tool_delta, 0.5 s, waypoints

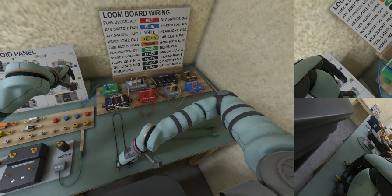R -64 548 127, 0 100 1, -96 0 -28, 2, tips 15 28 90, 16 48 90, 6 37 58. L -296 322 374, -7 94 34, 18 35 -92, 12, tips 13 -22 105, 13 -56 105, 5 -37 62. Base. Head -16 43. Camera 545, 2 74 67, 100 -3 0

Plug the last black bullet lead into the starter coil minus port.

R500500485500500500498t501508497i501493497m500500496 L500500500500500500499t500500500i500500500m500500500 B500500500 E499500
